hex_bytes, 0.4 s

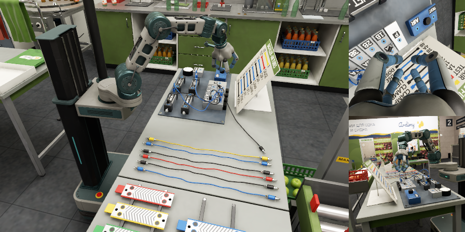R 276 558 1220, 32 89 32, 95 -32 -4, 35, tips 0 -27 157, 27 0 157, 0 27 157, -27 0 157. Base. Camera 1584, 0 59 81, 100 1 0

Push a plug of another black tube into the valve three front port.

7998158E2893B72391C80800800800800800800800800800800800800800800800
